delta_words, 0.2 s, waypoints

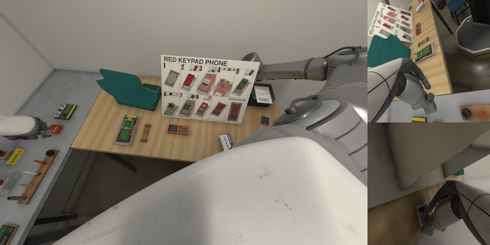R 204 624 622, -9 86 50, -94 9 -34, 0, tips 18 39 122, 19 63 125, 7 47 81, -11 43 71. L -542 483 214, -30 94 16, -91 -24 -33, 2, tips 17 -37 122, 19 -64 124, 7 -47 81, -11 -43 71. Base. Head -29 60. Camera 1442, 0 87 50, 100 0 0

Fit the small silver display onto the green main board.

R left 9 down 3 away 2 tipaway 2 ccw 2t500500500i500499499m500500500r500500501 L right 0 tipaway 0 open 1t500499500i500500500m500500500r500500500 B500500500
